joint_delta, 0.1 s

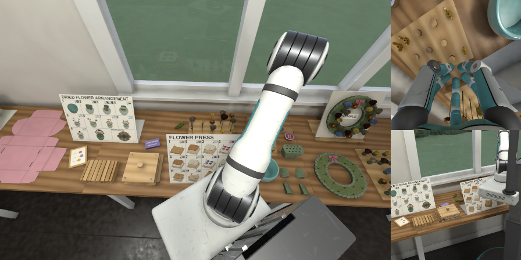R joints 61 40 112 -7 25 -112, 293 -438 132, -2 -7 -100, 54 84 -7, 22, tips 0 -19 147, 18 -6 146, 11 15 147, -11 15 147, -19 -6 146. Torso joints 807. Base. Camera 3 146 943, 49 -30 -82, -52 -86 0

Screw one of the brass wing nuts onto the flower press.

R513570482547466468501t500500500i500500500m500500500r500500500l500500500 B500500500
